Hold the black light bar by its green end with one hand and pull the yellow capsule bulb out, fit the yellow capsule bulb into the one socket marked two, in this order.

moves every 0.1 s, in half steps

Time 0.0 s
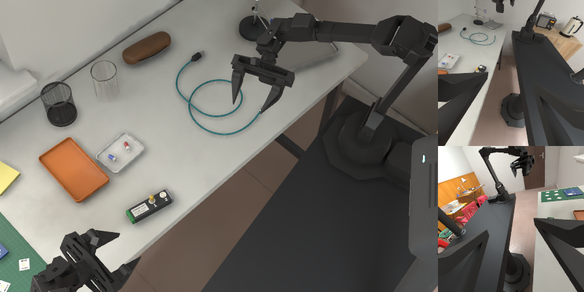C556 R522798475460534415409498541066 L461800389559552562572503430066

R500490500500500504470 L501488502503500501492
R497492499504500505500 L501490502506502504500
R495494498508502510500 L500492504509506507500
R489500493520502518500 L500494511517514517500
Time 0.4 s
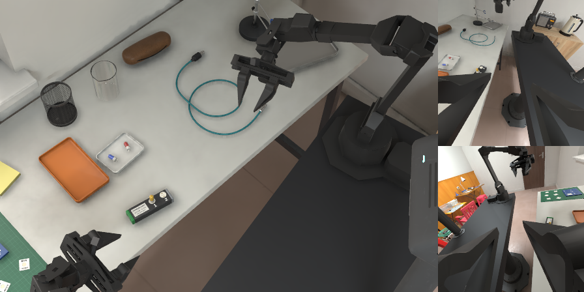C556 R521799475460535415409496542036 L461800389559552562570506429058

R484504487535504530500 L498500518526524529500
R480506480553502538500 L497506527534536541500
R476510475566500546500 L494512534543546552500
R465512470575496547500 L492518541548552559500
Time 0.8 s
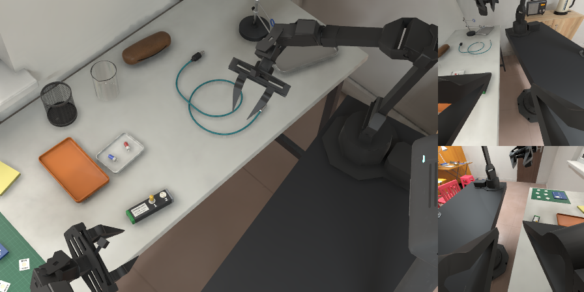C556 R517802472452549427413469537036 L461802392559554560550534420058

R460518466579492545500 L490524548550556560500
R452520462579488541500 L489532555553558561500
R444518459580484538500 L486540561552558560500
R436516455578480537500 L483544564552560560500
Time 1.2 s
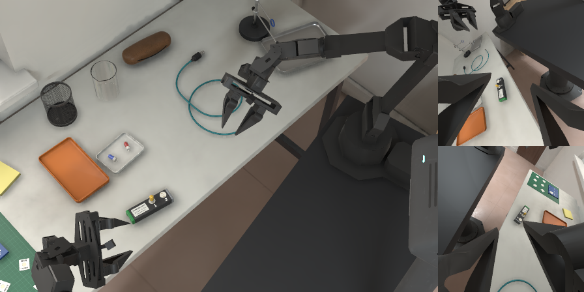C556 R511809467445567449419443512036 L459809400560557556507566425058

R431526451575476530500 L482544566552560560500
R428532450571472525500 L484544566554562559500
R427534448568470522500 L484544566553562557500
R427532448565468520500 L484546566553564555500
